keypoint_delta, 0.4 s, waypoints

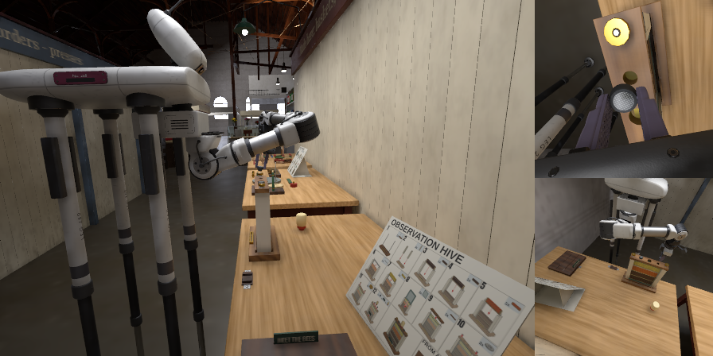R -38 190 1297, -19 98 0, 98 19 5, 28. Base. Camera 560, -1 19 98, 100 3 0

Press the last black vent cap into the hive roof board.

R500509500528505501472495499
